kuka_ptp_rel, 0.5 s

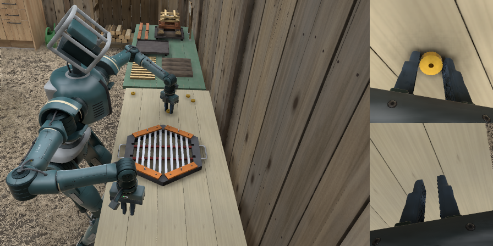R joints 98 88 -94 110 -88 93 -69, 365 -444 140, -1 0 -100, -100 -1 1, 18. L joints 67 82 -85 109 81 -75 85, 373 412 16, 0 0 -100, 84 -55 0, 31. Torso joints 373. Base. Camera 584 -1095 1037, -6 81 -59, 99 12 7

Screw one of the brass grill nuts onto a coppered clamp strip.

R: PTP_REL {A1 0.00, A2 0.05, A3 0.00, A4 0.01, A5 0.00, A6 -0.02, A7 -0.03}
L: PTP_REL {A1 1.00, A2 0.81, A3 1.10, A4 1.02, A5 0.90, A6 -1.90, A7 -0.04}
L: GRIP(0.7)
